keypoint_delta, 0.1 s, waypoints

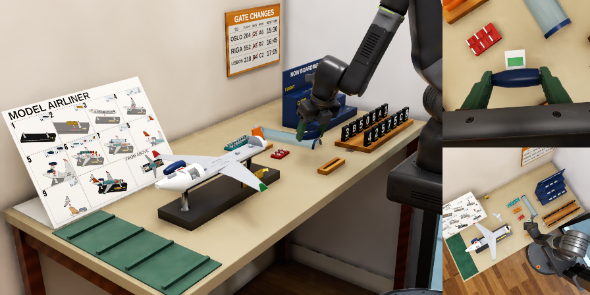R 243 515 1436, -17 91 37, 91 1 41, 62. Base. Camera 596, -1 36 93, 100 4 0

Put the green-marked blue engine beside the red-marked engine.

R496432493511501504493500495 B500500500
